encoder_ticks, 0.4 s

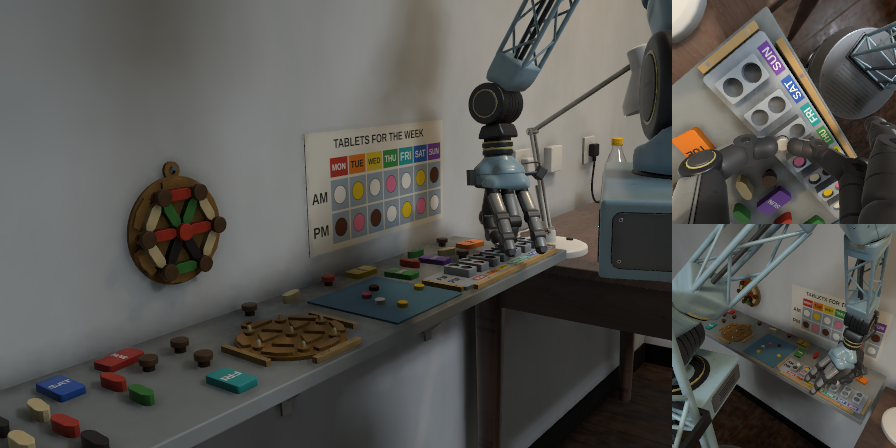R joints 81 40 33 122 -36 35 -144, 361 -409 29, -6 10 -99, -52 85 12, 10, tips 0 -20 158, 30 109 169, 0 14 160, -30 109 169. Torso joints 490. Camera 169 947 340, 37 -91 -19, -93 -37 -4
2970,2506,2419,3437,1641,2450,414,10,0,-20,158,30,109,169,0,14,160,-30,109,169,490

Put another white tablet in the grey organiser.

2970,2505,2419,3437,1641,2449,414,12,0,-21,158,30,109,168,0,15,160,-30,109,170,490
